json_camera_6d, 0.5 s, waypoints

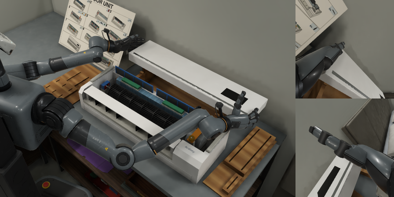R 399 42 1343, 30 -46 83, 94 29 -17, 69, tips 124 25 44, 29 106 123, 6 114 123, -19 112 119. L -42 -257 1623, 91 36 -22, -36 41 -84, 29, tips 58 -103 74, 33 -143 96, 6 -154 100, -22 -144 97. Base. Camera 1165, 0 -72 -69
{"right": {"position": [0.399, 0.042, 1.343], "rotation": [0.165, -0.835, -0.525, 0.940, 0.295, -0.174], "gripper": 0.069, "thumb": [0.124, 0.025, 0.044], "index": [0.029, 0.106, 0.123], "middle": [0.006, 0.114, 0.123], "ring": [-0.019, 0.112, 0.119]}, "left": {"position": [-0.042, -0.257, 1.623], "rotation": [0.209, -0.842, -0.498, -0.363, 0.406, -0.839], "gripper": 0.029, "thumb": [0.058, -0.103, 0.074], "index": [0.033, -0.143, 0.096], "middle": [0.006, -0.154, 0.100], "ring": [-0.022, -0.144, 0.097]}, "base": [0.000, 0.000, 0.000]}

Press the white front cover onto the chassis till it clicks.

{"right": {"position": [0.394, 0.035, 1.345], "rotation": [0.162, -0.831, -0.532, 0.947, 0.283, -0.153], "gripper": 0.054, "thumb": [0.124, 0.024, 0.044], "index": [0.029, 0.106, 0.123], "middle": [0.006, 0.097, 0.127], "ring": [-0.018, 0.104, 0.123]}, "left": {"position": [-0.036, -0.250, 1.608], "rotation": [0.197, -0.842, -0.502, -0.422, 0.389, -0.819], "gripper": 0.014, "thumb": [0.058, -0.103, 0.074], "index": [0.033, -0.142, 0.097], "middle": [0.006, -0.138, 0.116], "ring": [-0.021, -0.137, 0.104]}, "base": [0.000, 0.000, 0.000]}
